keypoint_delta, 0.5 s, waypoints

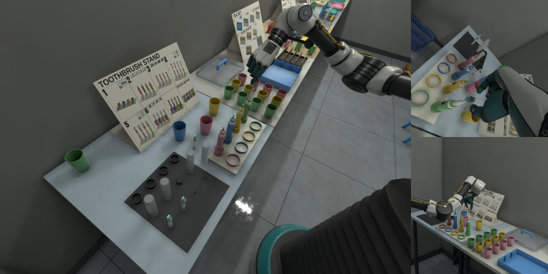R 227 404 655, -19 98 7, -56 -5 -83, 15, tips 15 26 125, 15 68 125, 6 44 72, -10 41 64, -22 39 59. Base. Camera 643, 6 76 65, 100 -8 0

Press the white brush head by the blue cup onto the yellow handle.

R439507444493497515488497507t500500500i500500500m500500501r500499501l500500500 B500500500
